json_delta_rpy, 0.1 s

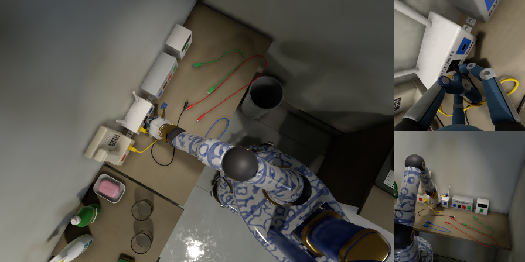R 605 242 47, 59 18 -78, -75 -24 -62, 18, tips 0 29 102, 11 2 146, -11 2 145. Base. Camera 332 203 1360, 9 -7 -99, -64 -77 -1

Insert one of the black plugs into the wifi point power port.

{"arm": {"grip": 0.02}}
